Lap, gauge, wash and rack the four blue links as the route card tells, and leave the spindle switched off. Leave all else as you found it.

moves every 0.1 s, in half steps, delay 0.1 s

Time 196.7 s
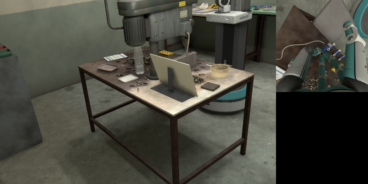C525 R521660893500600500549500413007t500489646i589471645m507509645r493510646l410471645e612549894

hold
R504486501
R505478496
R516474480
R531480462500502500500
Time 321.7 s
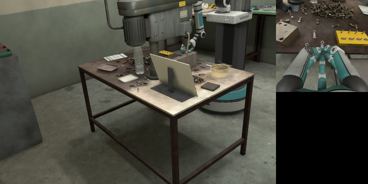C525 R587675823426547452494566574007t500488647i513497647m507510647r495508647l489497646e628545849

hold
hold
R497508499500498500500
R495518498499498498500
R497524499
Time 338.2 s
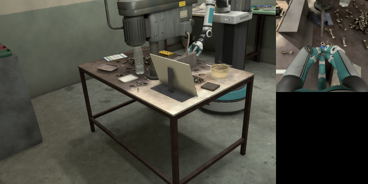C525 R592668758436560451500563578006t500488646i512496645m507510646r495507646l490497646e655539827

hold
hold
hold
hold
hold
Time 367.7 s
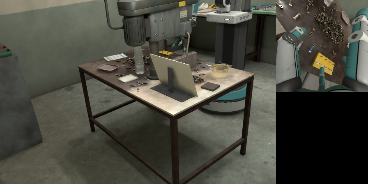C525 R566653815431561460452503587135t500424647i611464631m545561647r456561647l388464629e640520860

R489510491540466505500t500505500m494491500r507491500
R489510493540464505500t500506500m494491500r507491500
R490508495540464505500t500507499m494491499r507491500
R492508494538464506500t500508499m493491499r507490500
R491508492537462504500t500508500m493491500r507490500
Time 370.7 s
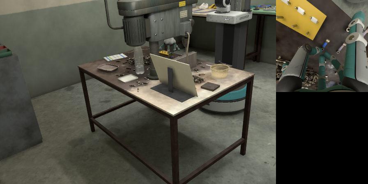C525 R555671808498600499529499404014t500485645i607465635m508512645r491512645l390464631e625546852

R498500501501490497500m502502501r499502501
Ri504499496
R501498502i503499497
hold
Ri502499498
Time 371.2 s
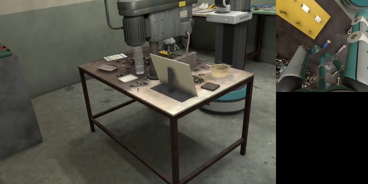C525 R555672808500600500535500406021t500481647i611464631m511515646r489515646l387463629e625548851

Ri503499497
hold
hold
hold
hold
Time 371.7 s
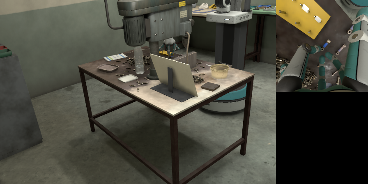C525 R555672808500600500535500406021t500481647i612464630m511515646r489515646l387463629e625548851

R503506501
R502516499
R502524499
R500526500
R500522500
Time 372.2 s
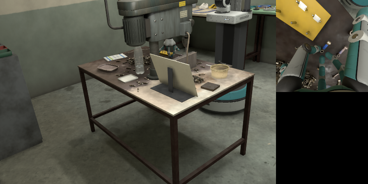C525 R555676807500600500535500406021t500481647i612463630m511515646r489515646l387463629e624550851

R501514502
R501504502
hold
Rt500501500i501500499m499499500r501499500
Rt500505500m497496500r503496500
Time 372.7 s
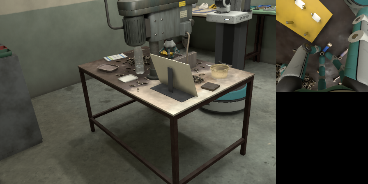C525 R555679807500600500535500406021t500482646i612463630m511515646r489515646l387463629e623553850

hold
Rt500505500m497496500r503496500
Rt500505500m497496500r503496500
Rt500505500m497496500r503496500
Rt500501500m499499500r500499500
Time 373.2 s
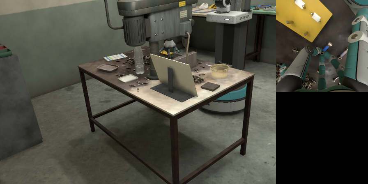C525 R555678807500600500535500406009t500488647i611464631m508511647r493510647l387463629e623553850

Rt500504497i501500499m497497497r502496497l502501502
Rt500508494i498501502m495494495r505493495l506502505
Rt500511493i495502504m494492494r506492494
Ri493502505l506502505
Ri493502505l506502505
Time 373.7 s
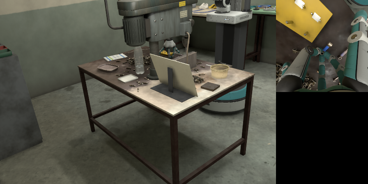C525 R555679807500600500535500406007t500489646i607466635m507510646r493509646l392465633e623553850

Ri494502504l506502505
Ri494502504r506493495l506502504
Ri493502504l506502504
Ri493502504l506502504
Ri493502504l507502504
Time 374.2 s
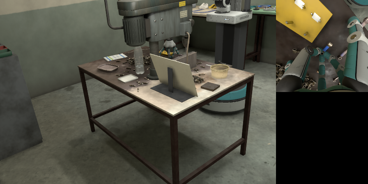C525 R555679807500600500535500406007t500489646i597469641m507510646r493509646l401468640e623553850

Ri493502504l507502504
hold
Rl505502502
hold
R503494501
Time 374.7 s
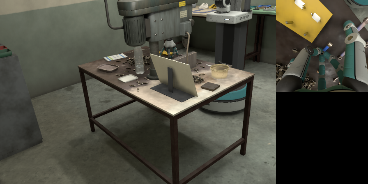C525 R555679807500600500535500406007t500489646i590471645m507510646r493509646l410471645e623553850

R503486501
R510470499499498503500
R527454493
R550450479501496502500
R570458464500494500500
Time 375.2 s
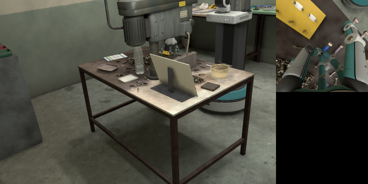C525 R559672806499600499536500407007t500489646i589471645m507510646r493509646l411471645e626547850

R583470451500496500500
R588482441
R587492432
R584496431499502498500
R584498431
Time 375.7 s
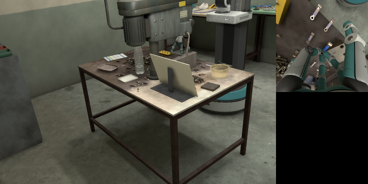C525 R582666790498600500538500408007t500489646i589471645m507510646r493509646l411471645e638536843

R586498431499502498500
R587498432499504498500
R585498433
R583506440499502498500
R582518449
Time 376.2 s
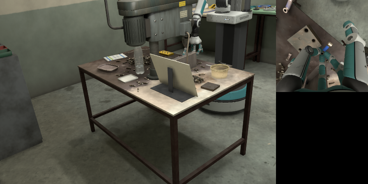C525 R606666770499600500536500407007t500489646i589471645m507510646r493509646l411471645e649535834

R567522462
R545520478
R525512492
R510504499
hold
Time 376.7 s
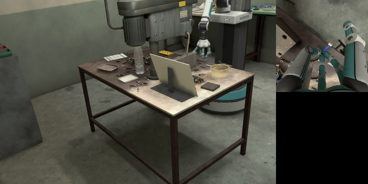C525 R619672763500600500535500406007t500489646i589471645m507510646r493509646l411471645e656538827

R501498502
hold
hold
hold
hold
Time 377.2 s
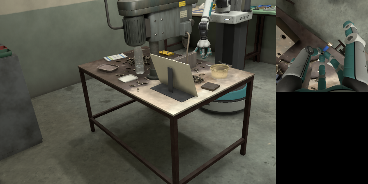C525 R620672763500600500535500406007t500489646i589471645m507510646r493509646l411471645e656538827

hold
hold
hold
hold
hold
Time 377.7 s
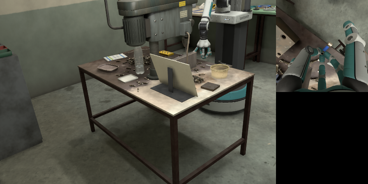C525 R620672763500600500535500406007t500489646i589471645m507510646r493509646l411471645e656538827

Rm496492495r505492495
hold
hold
hold
hold
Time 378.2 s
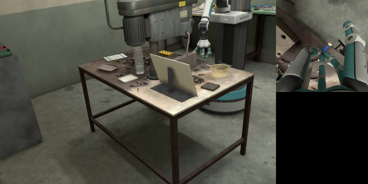C525 R620672763500600500535500406007t500489646i589471645m508509646r493509646l411471645e656538827

hold
hold
hold
hold
R498506501
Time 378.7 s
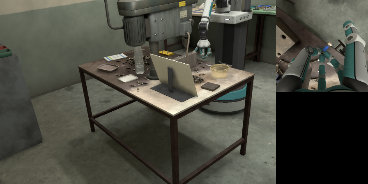C525 R620672763500600500535500406007t500489646i589471645m508509646r493509646l411471645e656538827

R497514499500502500500
R497520497
R497522497m494493495
R498522501
R501514502
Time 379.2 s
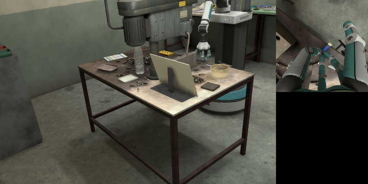C525 R619676762500600500535500406007t500489646i589471645m507509646r493509646l411471645e655542825

R501508504
Rt500508496m496494496r504495496
Rt500503499m499498499r501498499
R501500502t500499500m500501500r500501500
Rm500501500
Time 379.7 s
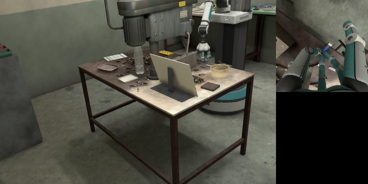C525 R619679762500600500535500406007t500489646i589471645m507510646r493510646l411471645e655544825

Rt500499500m500501500r500501500
Rt500499500m501501500r499501500
Rt500496500i502500499m502503500r498503500l498499499
Rt500493500i509497495m504505500r496505500l491497495
Rt500492500i513496492m504506500r496505500l487496493
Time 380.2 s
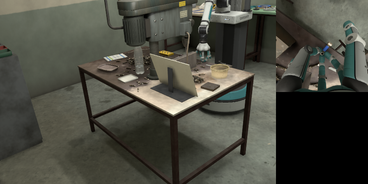C525 R619679762500600500535500406012t500486646i590471645m508511646r492511646l410471644e655544825

Rt500493501i514495491m504505501r496505501l483494490
Rt500495501i513496491m503504501r497504501l486495491
Rt500499500i512496491m501501500r499501500l489496491
Rt500504499i505498495m498497499r502497499l497499497
Rt500509497i499500500m495494497r505494497l501501501
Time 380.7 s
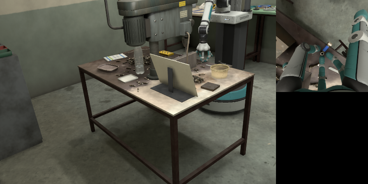C525 R619679762500600500535500406024t500480646i610464632m512516646r488516646l390464632e655544825

Rt500510495i495502505m494493496r506493496l504502504
Rt500507497i495502504l505502504
Rt500503499i496501503m498497499r502497499l505501504
Rt500499501i496501503m500500501r500500501l504501503
Ri495502503l504501503
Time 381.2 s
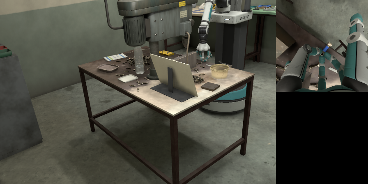C525 R619679762500600500535500406009t500488643i603467638m508511643r493511644l397467638e655544825

Rt500499501i497501502l502501501
Rt500498502i499500500m501501501r499501501l500500499
Ri499500500r499502501l497499498
Rt500498501i501500499m502502501r498502501l493498495
Rt500495502i512496491m503503502r497503502l488496491
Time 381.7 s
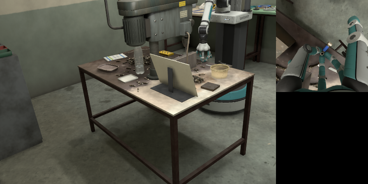C525 R619679762500600500535500406013t500486645i598468640m508512645r492512645l401468641e655544825

Rt500494502l492497493
Ri511496491r498503501
Rt500496502m501502501r499502501l496499497
Rr499502501l495499496
Rl496499496
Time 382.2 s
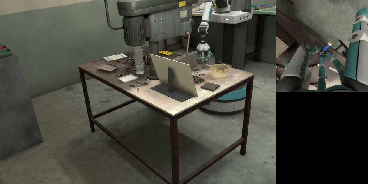C525 R619679762500600500535500406020t500482646i611463631m511514646r489515646l394466635e655544825

Rl496499497
Rt500497501l496498496
hold
hold
hold
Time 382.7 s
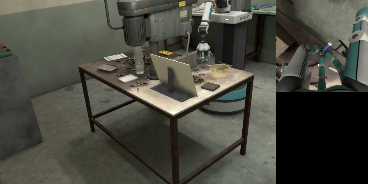C525 R619679762500600500535500406021t500481647i611463630m511515647r489515647l389464630e655544825

R501494504l499500499
R501486504
R504470505t500501500
R506456506
R511448509t500502499r500499500
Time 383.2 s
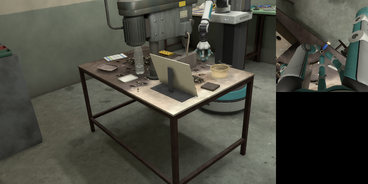C525 R620674762500600500535500406023t500480647i611463630m511515647r489515647l387463629e655541826

R515448514
R515458514
R513472513
hold
hold
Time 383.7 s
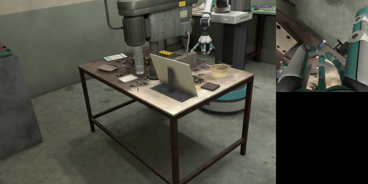C525 R623664765500600500535500406021t500481646i611463630m511515647r489515647l387463629e659532830

R501498502
hold
hold
hold
hold
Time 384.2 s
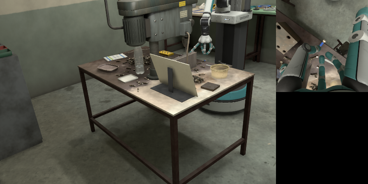C525 R623664765500600500535500406021t500481646i611463630m511515647r489515647l387463629e659531830

Rt500494503i499501501m503505502r497505502l502501502
Rt500475507i492503506m515521506r485521506l509503508
Rt500452506i483506512m530541505r470541505l519506514
Rt500447501i480507513m536549499r465549499l524508515
Rt500455494i484505508m529539494r471540494l519506511
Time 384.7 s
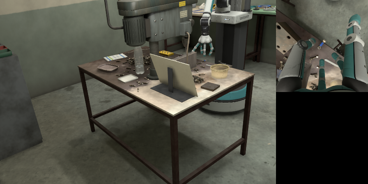C525 R623664765500600500535500406088t500446654i598468642m530542654r469541654l399467639e659531830

Rt500472493i493502502
Ri497501500
Ri500500499
Rt500499499
hold
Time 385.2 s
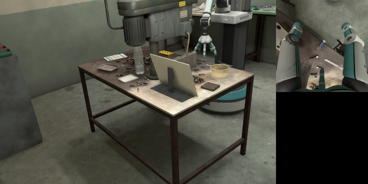C525 R623664765500600500535500406158t500410647i585472647m553572647r447572647l414472647e659531830

hold
hold
hold
R503500503496510501500t500504500i497501500m498498500r502498500l504501500
R509502501494522500500t500507500i494502500m496495500r504495500l507502500
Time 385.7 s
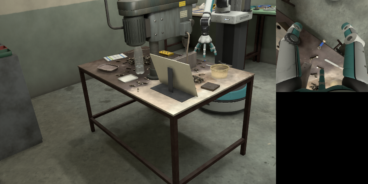C525 R623664765500600500534500406158t500410647i585472647m553572647r447573647l414472647e659531830

R515502499489536499500t500510500i492503500m494493500r506492500l509503500
R519504500485550499500t500510500i491503499m494492499r506492499l509503499
R523506500482560498500t500509500i490503499m494492499r506492499l510503499
R523506500480564498500t500507500i490503500m494492500r506492500l510503500
R520506502480566496500t500505500i490503500m494491500r506492500l510503500
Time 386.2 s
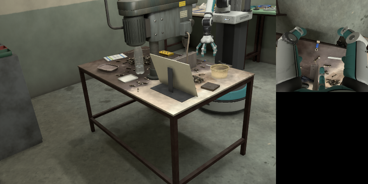C525 R628666764498599487490487401134t500425647i571477647m544561647r456561647l429477647e661528832

R518502502481566494500t500505500i490503500m494491500r506491500l510504500
R515502506480564492500t500506500i489504500m493491500r506491500l511504500
R513502508478564493500t500507500i489504500m493491500r507491500l511504500
R511500509478566493500t500508500i489504500m493490500r507491500l511504500
R510500509480564490500t500508500i489504500m493490500r507491500l511504500
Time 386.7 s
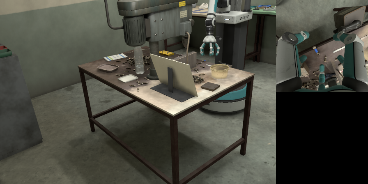C525 R632667764492596473438474426110t500433647i557481647m535549647r464549647l443481647e664524834

R506498511478564491500t500509500i489503500m493490500r507491500l511504500
R505498513475564489500t500509500i488503500m493491500r507490500l512503500
R505498515475564489500t500509500i488503500m493490500r507490500l512503500
R501498516477562489500t500509500i488504500m493490500r507490500l512503500
R500498513475562488500t500510500i489504500m493490500r507490500l511504500
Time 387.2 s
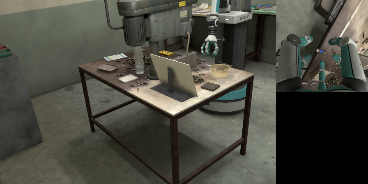C525 R633667767479590461404473489074t500448647i539487647m524533647r475534647l461487647e667521835

R503502509473560488500t500511500i489504500m493490500r507490500l511504500
R504504507470560487500t500511500i489504500m493490500r507490500l511504500
R503504503468560488500t500511500i489504500m493490500r507490500l512504500
R504502505468558488500t500511500i494502500m496495500r504495500l506502500
R504502505466556486500t500511499i494502499m497496499r504495499l506502499
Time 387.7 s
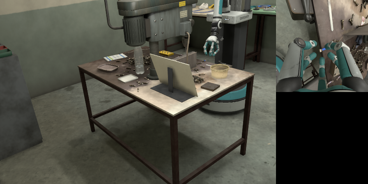C525 R633668768464581454414490549040t500464647i524493647m514519647r485520647l477492647e669522833

R501500508464554487500t500511499
R501498508464554487500t500506500i498500499l502501499
R501498510464552487500t500505497i490503495m493491495r507491495l510503495
R504496511462550488500t500500501i499500500m499499500r500499500l501500500
R504494511458548489500t500503501r499501501
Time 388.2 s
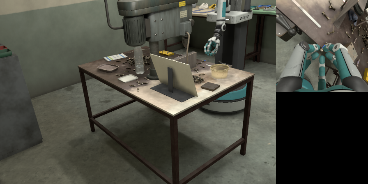C525 R633668769449570450450523583021t500477645i516495644m510513645r491513645l484495644e673526829

R504494511456546490500
R503492514456544490500t500503499i498501499m499498499r501498499l502501499
R503492514456540490500t500502500i501500501m501501501r500501501l499500501
R501502510461532492500t500501500r500501501
R500516506470524493500r499502501
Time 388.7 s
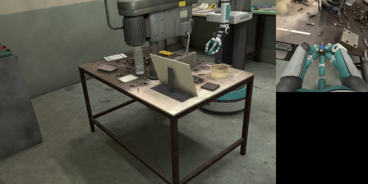C525 R633666772435556448489561579022t500480646i518494646m511515646r489515646l483494646e678530824

R496532501482514496500
R493542498493506498500l499500500
R493536498498502501500
R496524499
hold
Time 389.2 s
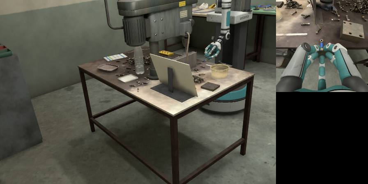C525 R632675772431551448498570572024t500480647i519494647m512516647r488516647l481494647e678541817

hold
R501498502
hold
hold
hold
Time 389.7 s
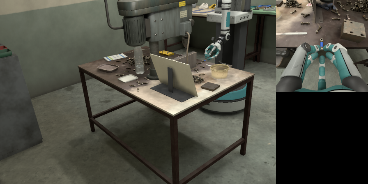C525 R632676772431551448498569572024t500480647i519494647m512516647r488516647l481494647e678543817

hold
hold
hold
hold
hold
